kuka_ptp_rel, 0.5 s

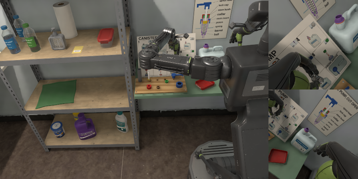R joints 126 15 -79 131 -84 98 -64, 281 3 1078, 0 0 -100, 100 0 0, 96, tips 15 -12 123, 21 106 124, 4 106 125, -13 107 122, -28 104 102. L joints 88 67 -86 102 86 -58 16, 506 287 921, -10 -7 -99, -92 38 6, 12, tips 15 -33 124, 24 -59 125, 6 -61 125, -11 -42 56, -22 -42 51. Torso joints 361. Base. Camera -793 560 1742, 76 3 -65, -4 -100 -9

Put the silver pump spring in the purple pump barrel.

R: PTP_REL {A1 0.45, A2 0.06, A3 0.52, A4 -0.58, A5 0.66, A6 0.28, A7 -0.54}
L: PTP_REL {A1 8.77, A2 -17.29, A3 -1.58, A4 -5.28, A5 -2.18, A6 -8.28, A7 23.67}
L: GRIP(0.0)
SET_torso({t1 -4.7})
